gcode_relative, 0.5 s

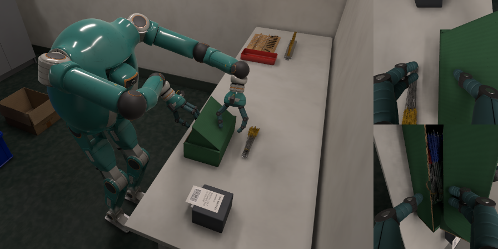R 432 72 108, 68 9 -73, 72 10 68, 46, tips 0 -32 146, 12 31 147, -12 31 147. L 599 98 131, 11 -49 -87, -99 -11 -6, 64, tips 0 41 146, 12 -40 146, -12 -40 147. Base. Camera 900 -790 894, -39 67 -63, 87 50 0

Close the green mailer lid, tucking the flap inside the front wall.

T1 G91 G1 X-6.2 Y-0.2 Z-23.1 A0.3 B-3.3 C-0.2 S47.8
T2 G91 G1 X-5.1 Y0.1 Z-10.5 A0.0 B0.0 C0.0 S67.6
T2 M100 (thumb) 0.0 1.3 -0.6
